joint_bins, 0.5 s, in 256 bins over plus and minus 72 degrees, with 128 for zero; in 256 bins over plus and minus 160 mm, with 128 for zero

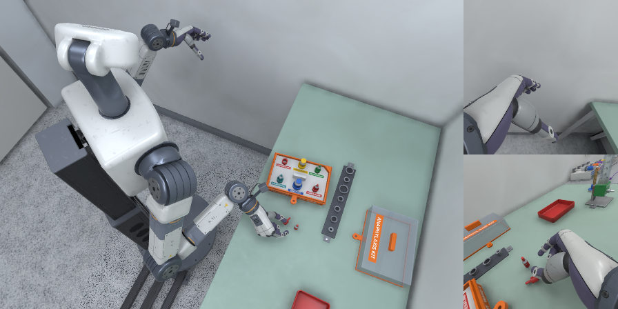R joints -29 13 0 131 -47 -89 139, 329 -425 55, 66 -37 -65, -49 -87 1, 14, tips 15 26 125, 15 67 125, 7 44 74, -10 40 66, -21 39 59. L joints -1 21 19 139 27 -83 66, 483 306 233, 53 -52 -67, -70 -71 0, 96, tips 15 12 123, 21 -106 124, 4 -106 125, -13 -107 122, -28 -104 102. Torso joints 778. Base. Camera 32 -570 1171, 25 39 -89, 82 -57 -2

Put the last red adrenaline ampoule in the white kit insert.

137 130 130 115 132 133 130 32 128 131 128 128 126 128 128 128 128 128 128 128 128 128 128 128 128 128 128 128 128 128 255 128 128 128 128 128 128 128 128 128 128 128 128 128 128 128 128 128 128 128
